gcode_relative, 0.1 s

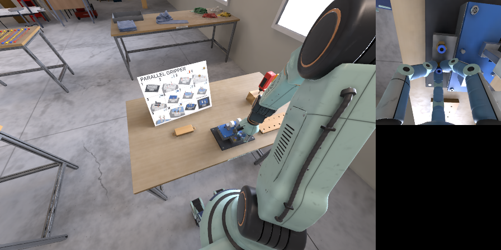R 282 -218 43, 2 0 -100, 91 -42 1, 7, tips 0 -10 145, 11 6 144, -10 6 144. Base. Camera 39 188 658, 55 -19 -81, -32 -95 0

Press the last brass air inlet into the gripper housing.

G91 G1 X-0.4 Y-0.3 Z3.9 A-0.2 B0.1 C0.0 S24.5
